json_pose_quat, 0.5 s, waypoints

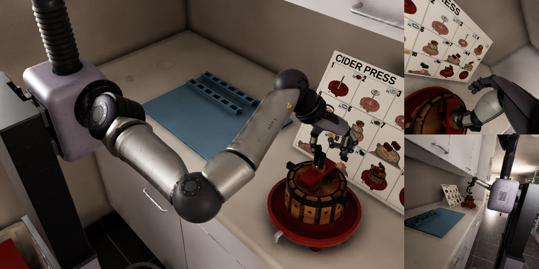R 425 -463 209, 0 0 -100, 71 -70 0, 54, tips 12 6 104, 20 72 105, 5 72 105, -8 34 55. Base. Camera -231 -887 868, 46 63 -63, 78 -63 -7
{"arm": {"position": [0.425, -0.463, 0.209], "rotation": [0.001, -0.923, -0.385, -0.003], "gripper": 0.054, "thumb": [0.012, 0.006, 0.104], "index": [0.020, 0.072, 0.105], "middle": [0.005, 0.072, 0.105], "ring": [-0.008, 0.034, 0.055]}, "base": [0.000, 0.000, 0.000]}

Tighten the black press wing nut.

{"arm": {"position": [0.435, -0.500, 0.208], "rotation": [-0.003, -0.904, -0.427, 0.000], "gripper": 0.053, "thumb": [0.013, 0.007, 0.104]}}
